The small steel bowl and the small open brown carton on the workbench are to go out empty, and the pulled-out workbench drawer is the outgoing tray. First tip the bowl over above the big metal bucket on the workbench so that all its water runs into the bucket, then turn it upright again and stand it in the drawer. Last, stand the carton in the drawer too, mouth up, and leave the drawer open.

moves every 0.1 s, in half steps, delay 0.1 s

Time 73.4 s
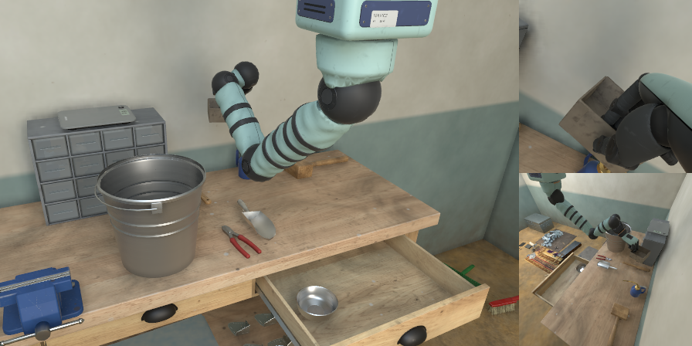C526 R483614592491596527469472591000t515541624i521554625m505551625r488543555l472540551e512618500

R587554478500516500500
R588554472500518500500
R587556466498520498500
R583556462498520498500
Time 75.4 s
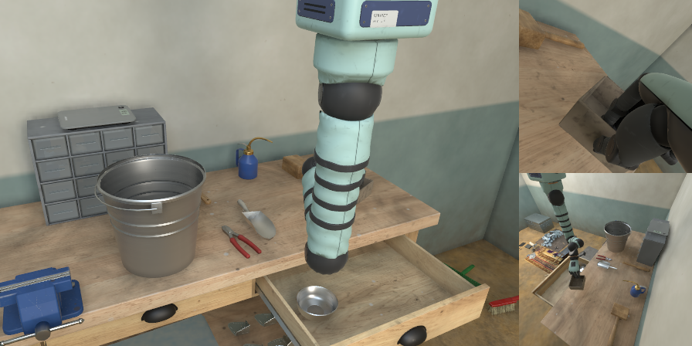C526 R580658551511597520549477584000t515541624i521554625m505551625r488543555l472540551e547644449

R595506451502524498500
R589512444500524498500
R584520440500524498500
R572536434500524498500
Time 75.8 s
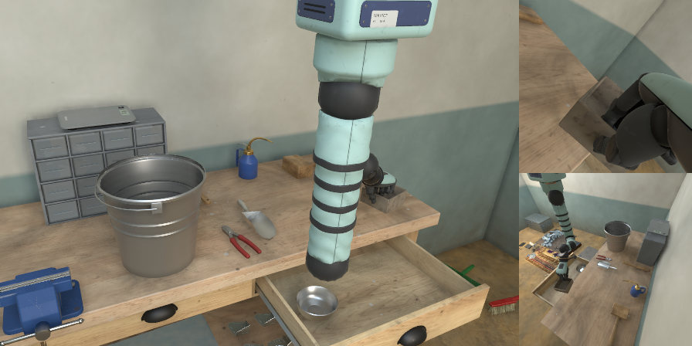C526 R601659541515597518562476575000t515541624i521554625m505551625r488543555l472540551e546644444

R559550433498524500500
R539556442498520500500
R523552457498516500500
R509532475
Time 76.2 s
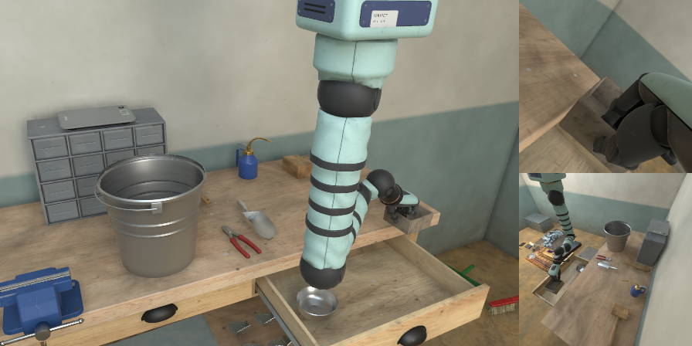C526 R615671526518597514575478562000t515541624i521554625m505551625r488543555l472540551e541643435

hold
R500500500500502498500
R500500500
R500500500500500500500
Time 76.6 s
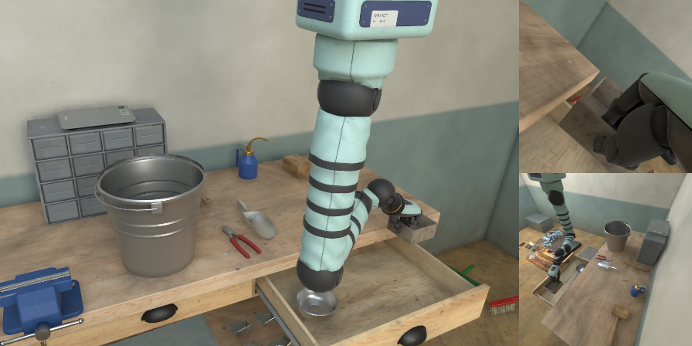C526 R616673524519597513577477560000t515541624i521554625m505551625r488543555l472540551e541643434

R500500500
hold
R500504498
R501524488500504500500
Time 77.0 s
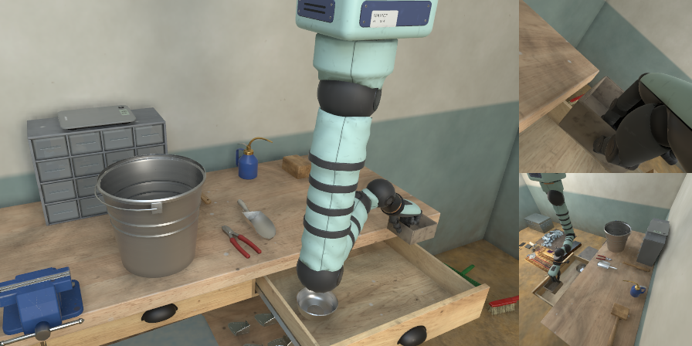C526 R616673524519597513577477560000t515541624i521554625m505551625r488543555l472540551e541643434

R501546474500508500500
R498568466500510500500
R494584463500510500500
R492590465500508500500
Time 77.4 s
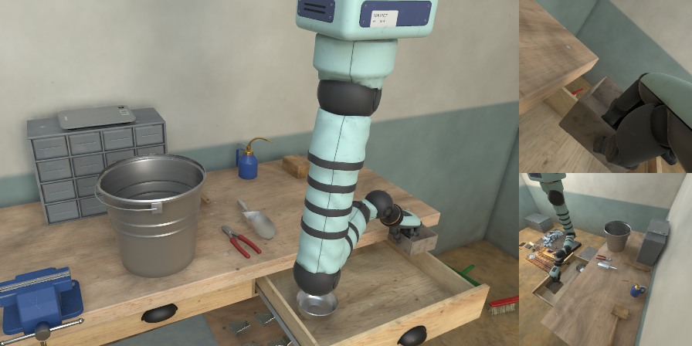C526 R616685518519597512580478555000t515541624i521554625m505551625r488543555l472540551e537642428

R490594469500506500500
R489596476500504500500
R490594483
R493582489
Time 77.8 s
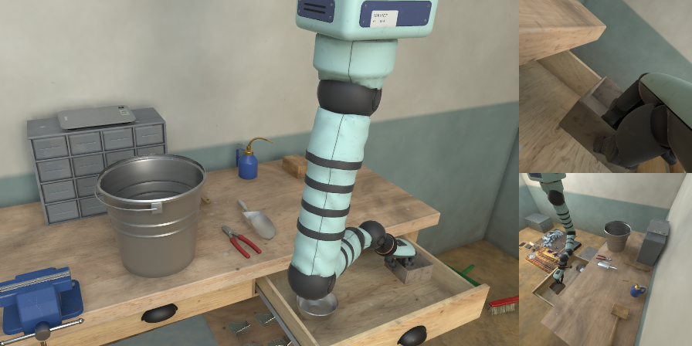C526 R614704512519598511582478552000t515541624i521554625m505551625r488543555l472540551e535642426

R497566496502502500500
R498548500t505537478i498476487m500479487
R498530500t504529485i499482491m500484491
R498514500t501511496i499494497m500494497
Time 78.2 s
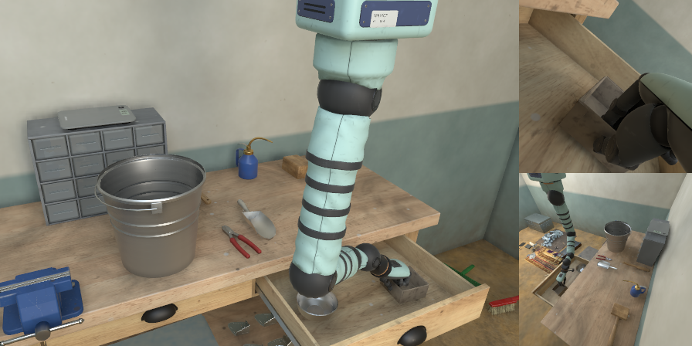C526 R613720511519597511583478551000t515541624i521554625m505551626r488543555l472540551e537642429

Rt500499500i500501500m500500499
Rm500501500
Ri500501500
Rt500500499i500501500m500501500
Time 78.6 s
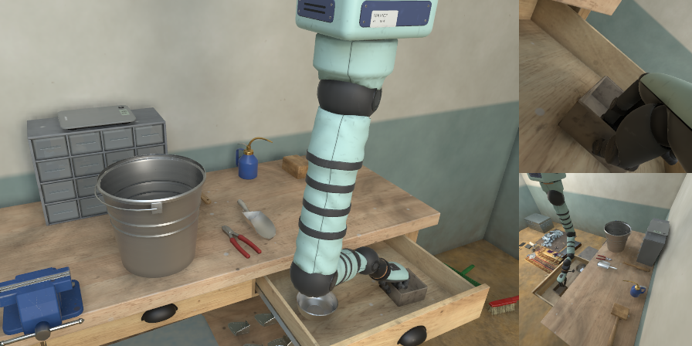C526 R613721511519597512583478551001t515539624i521556625m505553626r488543555l472540551e537642429

Rt500498500i500503500m500503500
Rt500493500i501507500m500509499r500499503l500499502
Rt500489500i501509500m500512499r500497506l501498505
Rt500488500i501510500m500512499r500497507l501497506
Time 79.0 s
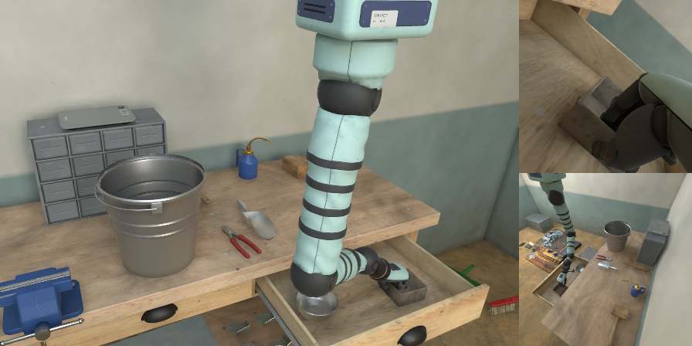C526 R613721511519597511583478551009t515535624i522560625m505558625r488542557l472540552e537642429

Rt500493500i501506500m500508500r500498506l500498506
Rr500500505
hold
Rl500500501
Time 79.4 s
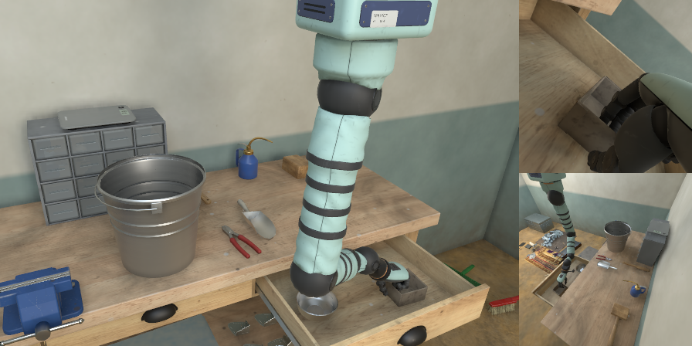C526 R613721511519597511583478551027t515526624i522568625m505568625r489540564l473537558e537642429

Rr500500501l500500501
hold
hold
R500478500t500495500i500504500m500504500
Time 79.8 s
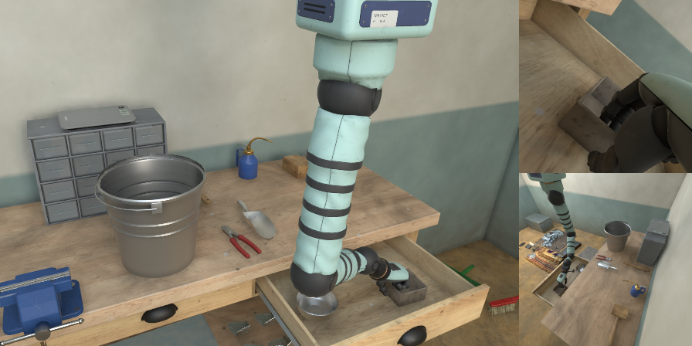C526 R613721511519597511583478551027t515526624i522568625m505568625r489540566l473537559e537642429

R498452498t500492500i501508500m500508500
R498428498t500489500i501511500m500511500
R500410498498500498500t500489500i501511500m500511500
R502396500t500488500i501511500m500511500
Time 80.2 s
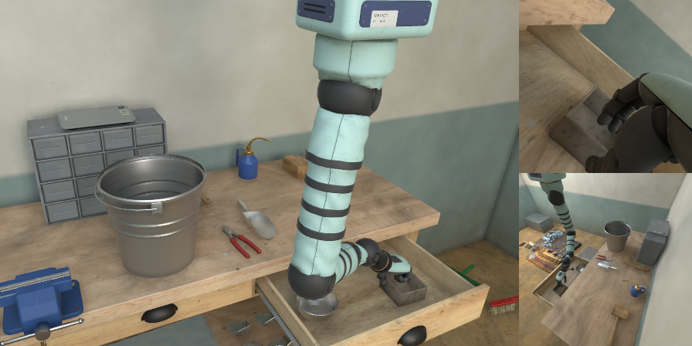C526 R613711510519597512583478551042t515519624i523575625m505575625r489540566l473537559e535641426

R502394502498500500500t500488500i501511500m500511500
R502394502t500491500i501509500m500509500
R500398502500500502500
R500414500m500502500
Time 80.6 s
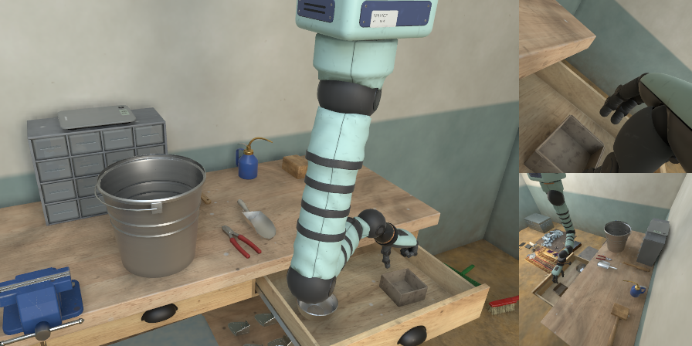C526 R613685510520597511583477551071t515504624i524590625m505590625r489540566l473537559e536641423

R500434500502498500500
R500466500
R500492498
hold
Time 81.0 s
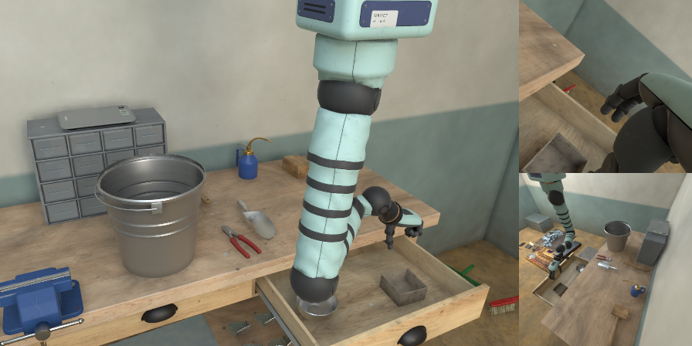C526 R613673510519597512582477552073t515503624i525591625m505591625r489540566l473537559e537641424

hold
R500500500
hold
hold
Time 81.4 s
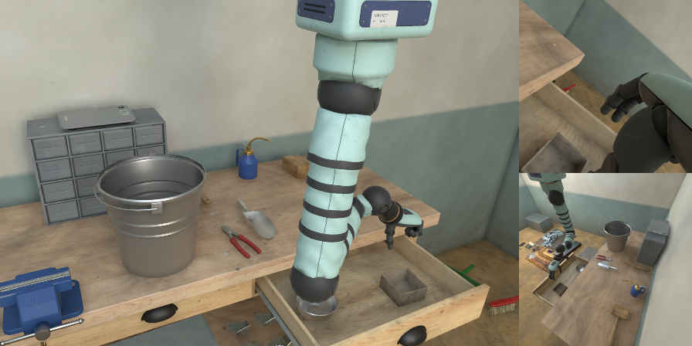C526 R613673510519597512582477552073t515503624i525591625m505591625r489540566l473537559e537641424

hold
hold
hold
hold
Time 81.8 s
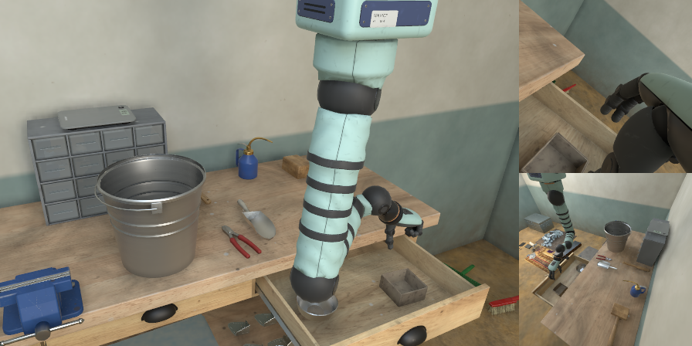C526 R613673510519597512582477552073t515503624i525591625m505591625r489540566l473537559e537641424

hold
hold
hold
hold
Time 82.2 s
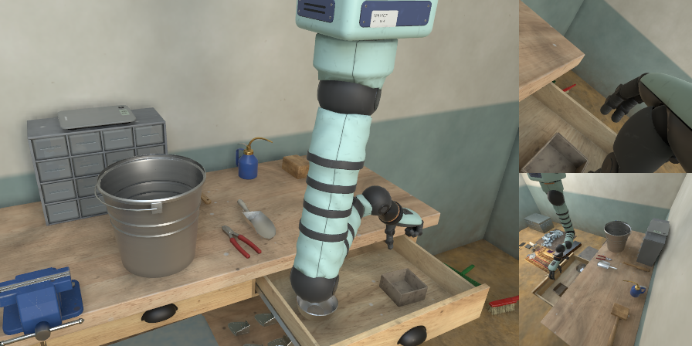C526 R613673510519597512582477552073t515503624i525591625m505591625r489540566l473537559e537641424

hold
hold
hold
hold
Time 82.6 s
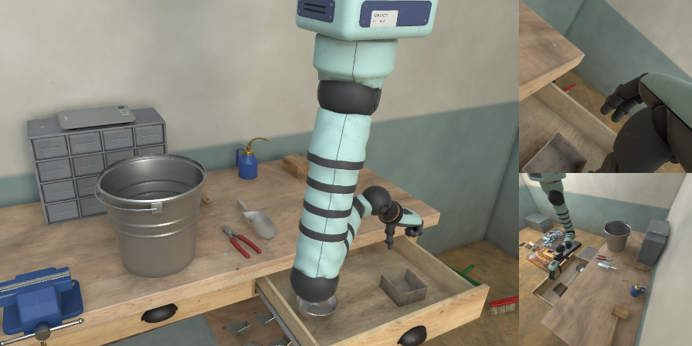C526 R613673510519597512582477552073t515503624i525591625m505591625r489540566l473537559e537641424

done
